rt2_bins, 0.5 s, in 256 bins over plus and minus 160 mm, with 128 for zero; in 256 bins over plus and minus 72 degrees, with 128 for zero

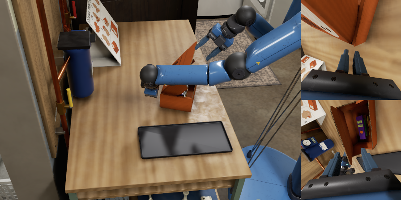R 472 31 1042, 62 5 -78, -78 6 -62, 55. L 650 130 872, 5 -58 -81, -1 81 -59, 16. Base. Camera 379 1279 1822, 19 -74 -65, -97 -25 1

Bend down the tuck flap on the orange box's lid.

0 157 139 105 121 132 132 107 122 89 109 127 131 127 212 128 128 128
